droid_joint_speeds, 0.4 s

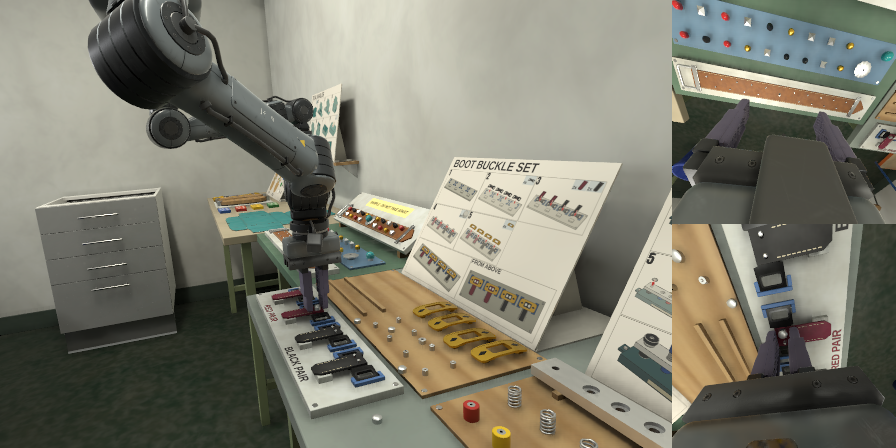R joints -11 36 -38 97 -39 -58 -7, 218 -220 838, 0 0 -100, -100 1 0, 18. L joints -13 -2 9 113 3 -100 -12, 350 303 1002, 0 0 -100, 0 -100 0, 94. Torso joints 674. Base. Camera 28 -943 1130, 31 93 -20, 94 -33 -7

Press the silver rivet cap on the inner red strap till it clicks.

[-0.02, 0.00, 0.06, 0.06, -0.10, -0.04, 0.06, 0.81, 0.00, 0.00, 0.00, 0.00, 0.00, 0.00, 0.00, 0.00, 0.000, 0.000, 0.000, 0.000]
